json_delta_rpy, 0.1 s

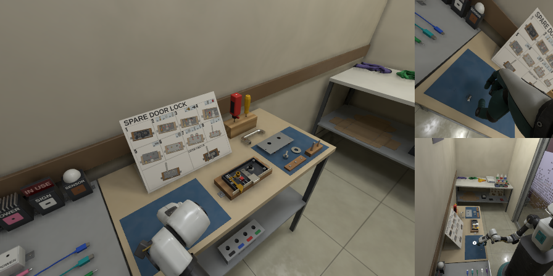R 515 -282 861, 0 0 -100, 97 -26 0, 15, tips 17 25 107, 17 68 108, 7 44 74, -10 40 66, -22 39 59. Base. Camera 227 -125 1452, 51 -60 -61, -77 -63 -3

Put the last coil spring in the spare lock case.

{"arm": {"position": {"x": 0.1, "y": 4.4, "z": -0.4}}}
